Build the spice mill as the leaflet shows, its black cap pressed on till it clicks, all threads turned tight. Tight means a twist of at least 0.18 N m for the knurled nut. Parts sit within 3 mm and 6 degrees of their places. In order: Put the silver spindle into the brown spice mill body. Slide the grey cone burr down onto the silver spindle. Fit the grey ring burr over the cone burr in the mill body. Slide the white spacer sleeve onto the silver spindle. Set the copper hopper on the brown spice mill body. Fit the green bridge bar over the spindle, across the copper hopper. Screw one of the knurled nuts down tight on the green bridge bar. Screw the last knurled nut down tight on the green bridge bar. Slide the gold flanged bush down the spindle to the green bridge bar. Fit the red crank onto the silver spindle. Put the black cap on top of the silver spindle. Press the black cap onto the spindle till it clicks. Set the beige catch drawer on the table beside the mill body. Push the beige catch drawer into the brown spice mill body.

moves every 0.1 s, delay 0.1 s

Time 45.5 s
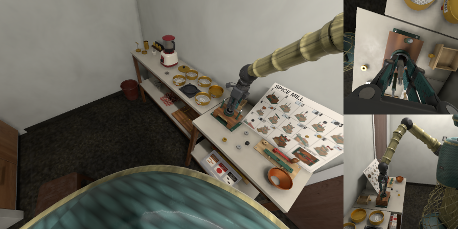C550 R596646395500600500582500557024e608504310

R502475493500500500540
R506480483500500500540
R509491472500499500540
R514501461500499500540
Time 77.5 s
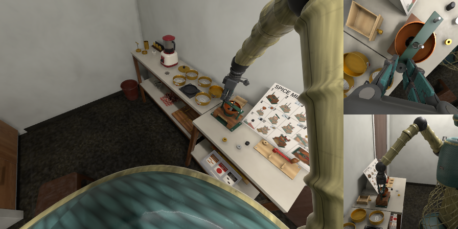C549 R587640408499600499435499424023e563501322

R503503500500545500500e503501501
R503503500499537500500e500502501
R503503500500519500500
hold
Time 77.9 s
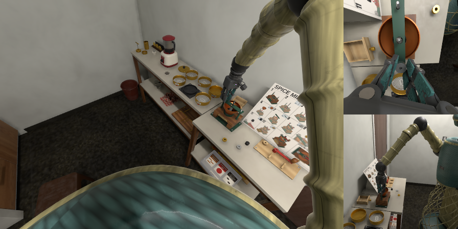C549 R587640408499600500403499476023e563501322

hold
R501500500500500500500
hold
hold
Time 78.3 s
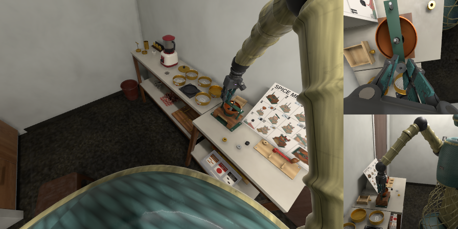C550 R587640408499600500402499481023e562501322

hold
R500500500
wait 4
R501501500500475500513
R503503499500451499500
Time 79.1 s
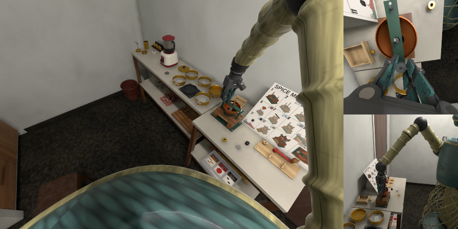C550 R587640408499600500403499476023e562501322

R503503499500444500500e537500495
R500500500499444500500
R499499500500444500500e536502494
R498500500500443500500
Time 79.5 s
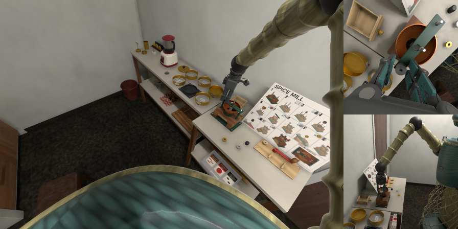C550 R587641408500600499454499411036e575501320

R500500500500443500500e537506493
R500500500500444500500
R500500500500444500500
R499500500500444500500e535511494
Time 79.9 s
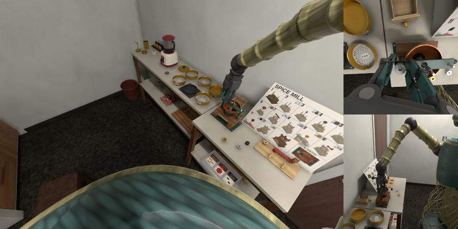C550 R587641408501600499538499407036e591503317

R499500500500444500500
R500500500500444500500e533513493
R499500500500443500500
R499499500500444499500e530516493
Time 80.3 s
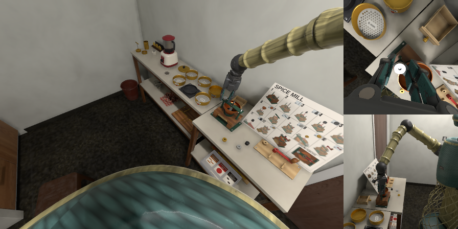C550 R587641408501600500595499469036e605508314

R499500500500444499500
R500500500500443500500
R500500500500444500500e527519494
R500500500500445500500
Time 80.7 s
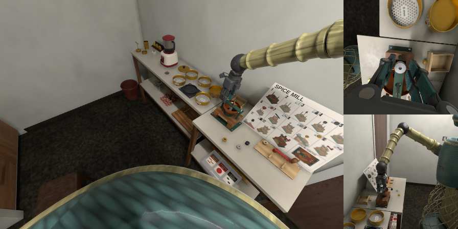C550 R587641408501600501586499551036e618515312

R499500500500445500500
R499500500500446500500e520519495
R499500500500447500500
R500500500500447500500e517519496
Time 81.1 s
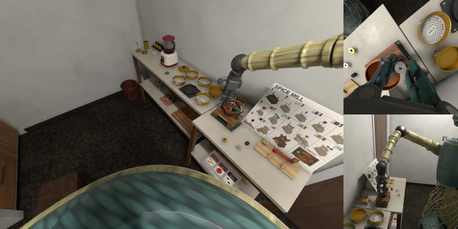C550 R587641408500600501521499598036e628524309

R500500500500446499500
R500500499500447499500e513517497
R499500500500448500500
R499500500500449500500e511517497
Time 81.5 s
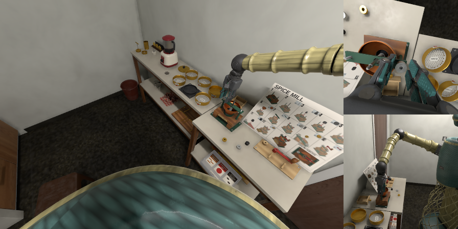C550 R587641408499600501443499582036e634531308

R500500500500448500500
R500500499500448500500
R499499500500454500476e507512498
R499500500500472500500
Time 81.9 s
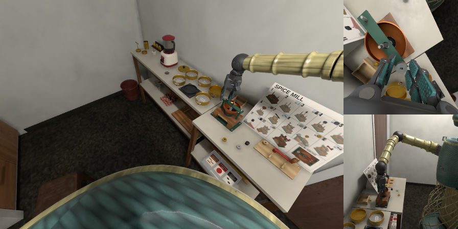C550 R587640408499600500402499519036e638537307

R500501500500490500500
hold
hold
hold
hold
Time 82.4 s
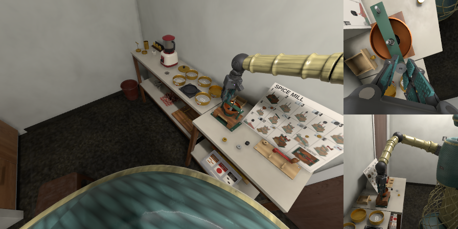C550 R587640408499600500400499502023e639540307

R500500500500522500500
R500500500500544500500e494488501
R500500500500551500500
R501500500500552500500e492486502
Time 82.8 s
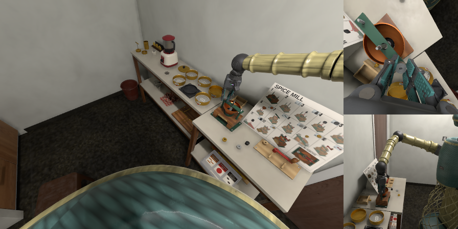C550 R587640408499600500410499543023e638537307

R501500500500552500500
R501500500500552500500e490485502
R500501500500552500500e481476504
R501500500500553500500e474470506
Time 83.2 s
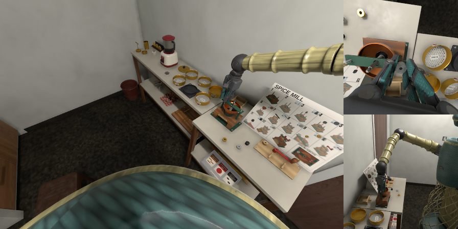C550 R587641408499600501466499594023e634531308

R501500500500554500500
R501500500500554500500
R501500500500555500500e478480505
R501501500500556500500
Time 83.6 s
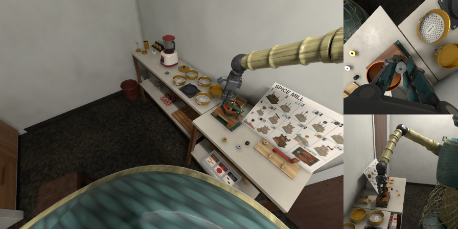C550 R587640408500600501545499589023e623519310

R501501500500557500500
R501501500500557500500e472482506
R501501500500556500500
R502501500500557500500
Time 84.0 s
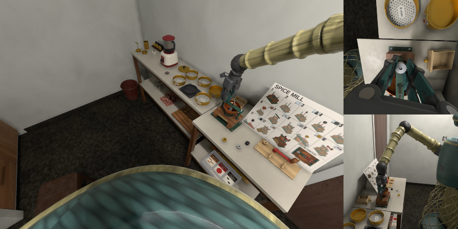C550 R587641408501600501597499525023e612511313

R502501500500557500500e468486507
R502500500500557500500
R502500500500555500500
R502500500500550500500e471492507
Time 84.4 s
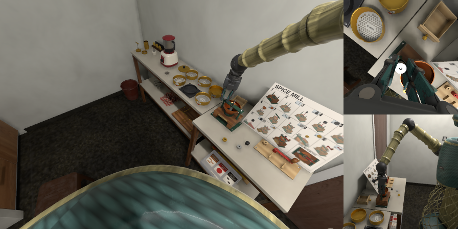C550 R587640408501600500582500443023e599505316

R502500500499546500500
R502500500500547500500e478496505
R502500500500552500500
R502500499500555500500
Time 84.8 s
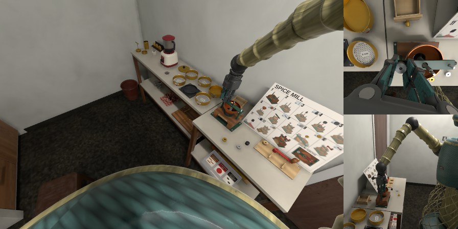C550 R587641408500600499523500403023e587502318

R502500499500557499500e464497507
R502500500499556499500
R503500500499556500500
R503500500499553499500
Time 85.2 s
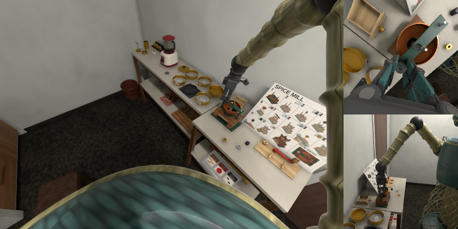C550 R587641408499600500442499419023e574501321

R503500500499549499500e472502505
R503500500500542499500e486501502
R503500500500525499500
R503500500500509499500
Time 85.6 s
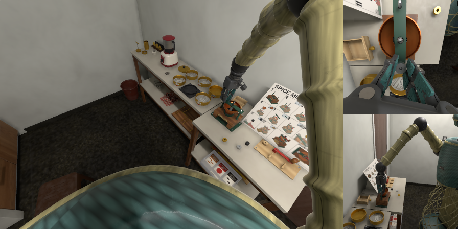C550 R587641408499600500404499473023e563501322

hold
hold
R500500500500500500500
hold
hold
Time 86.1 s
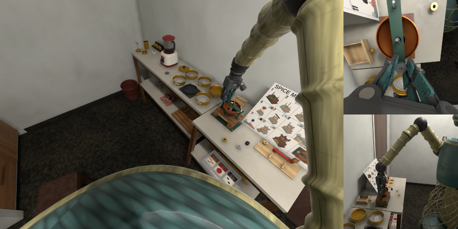C550 R587641408499600500403499477023e562502323

hold
R502500500500475499514
R503500499500451499500
R503500499500443500500e537498494
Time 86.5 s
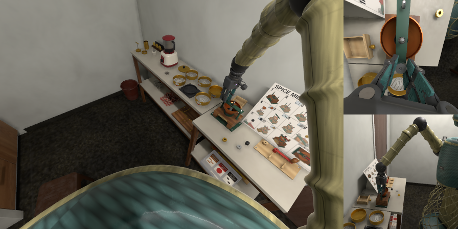C550 R587641408499600499412499453029e564501322

R500500500500444500500
R499499500500444500500e536502494
R498500500499444500500
R500500500500444500500e536505494
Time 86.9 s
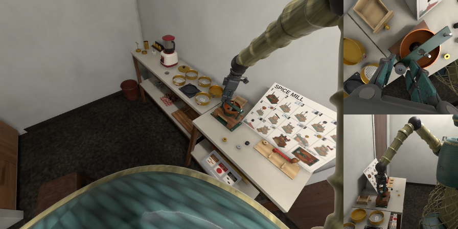C550 R588641408500600499478499402037e579501319

R500500500500445500500
R500500500500445500500e535508493
R499500500500443500500
R499500500500444500500
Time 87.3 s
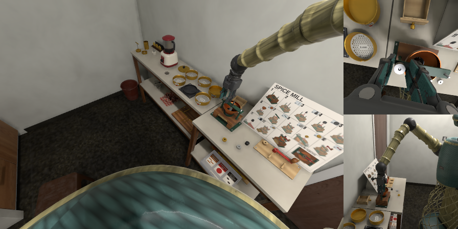C550 R588641408501600499559499419037e594504317

R499500500500444500500e533514493
R499500500500445500500
R500500500500444500500
R499500500500443500500e530517493
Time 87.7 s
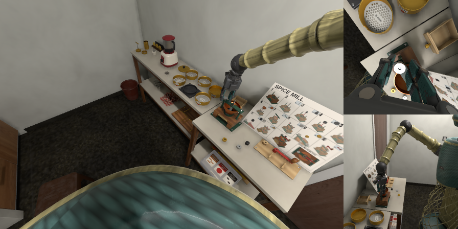C550 R587641408501600500600499491037e608509314

R499500500500444500500
R500500500500445500500e527519494
R500500500500445500500
R500501499500445500500
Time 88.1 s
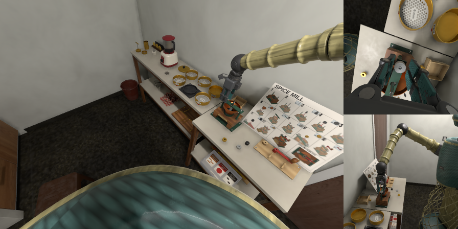C550 R587641408500600501572499570037e620517311

R499500500501445500500e520519495
R499500500501447500500
R500500500500447499500e517519496
R500500500500447499500
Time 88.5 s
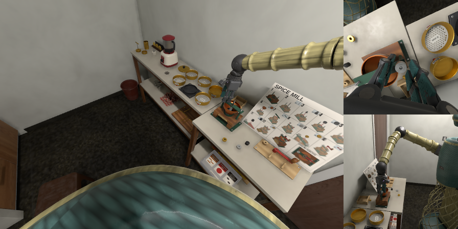C550 R587641408500600501498499600037e629525309

R499500500500446500500
R499500500500448500500e512517497
R499500500500449500500
R500500500500449500500e510517498
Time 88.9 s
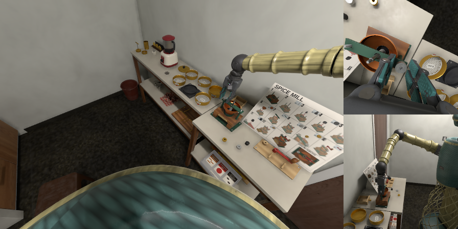C550 R587641408499600500426499567037e635533308

R500500500500449499500
R500500499500457499476
R499499500500476500500
hold
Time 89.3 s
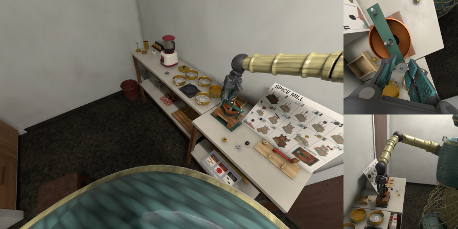C550 R587641408499600500400499506025e638538307

hold
hold
hold
R501500500500522500500e499498500
R501500500500544500500
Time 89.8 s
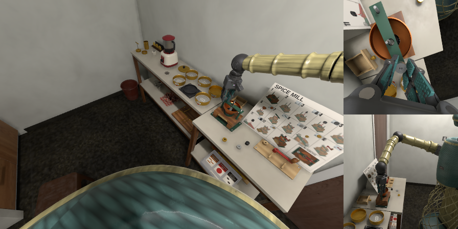C550 R587641408499600500400499504023e638538307

R501500500500552500500e493487501
R501500500500552500500
R501500500500552500500e491485502
R501501500500552500500
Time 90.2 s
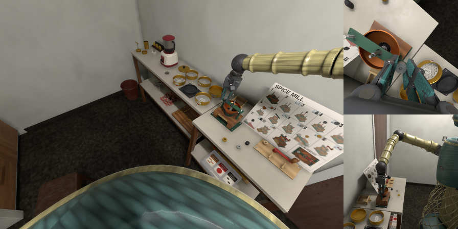C550 R587641408499600500426499568023e635533308

R501501500500553501500e478472505
R501501500500554501500
R501501500500555500500
R501501500500556499500
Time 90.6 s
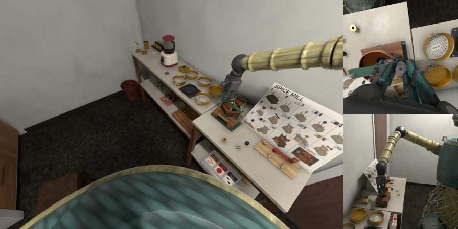C549 R587641408499600501496499600023e628524310

R501501500500557499500e475479506
R501501500500557499500
R502501500500557500500
R502501500499557500500e471483507
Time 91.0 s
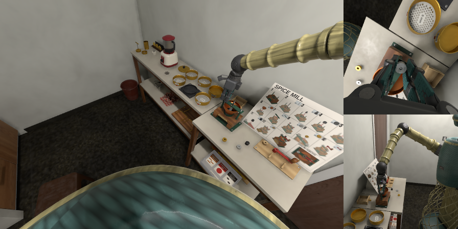C549 R587641408500600502572499569023e617515312

R502501500499557500500
R502501500499556499500
R502500500499557499500e466486508
R502500500500557499500
